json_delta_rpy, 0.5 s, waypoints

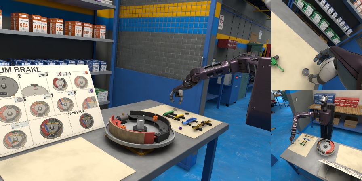R 598 -289 56, 0 0 -100, 100 2 0, 36, tips 12 15 105, 20 64 105, 5 64 105, -8 34 55, -18 33 50. Base. Camera -62 797 378, 66 -72 -22, -72 -69 8

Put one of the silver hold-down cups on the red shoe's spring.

{"arm": {"position": {"x": -0.2, "y": 1.0, "z": -34.0}, "grip": 0.36, "thumb": {"thumb_x": 0.0, "thumb_y": 6.0, "thumb_z": 0.0}, "index": {"index_x": 0.0, "index_y": -6.0, "index_z": 0.0}, "middle": {"middle_x": 0.0, "middle_y": -5.0, "middle_z": 0.0}, "ring": {"ring_x": 0.0, "ring_y": 0.0, "ring_z": -0.4}, "little": {"little_x": 0.2, "little_y": 0.0, "little_z": 0.1}}}
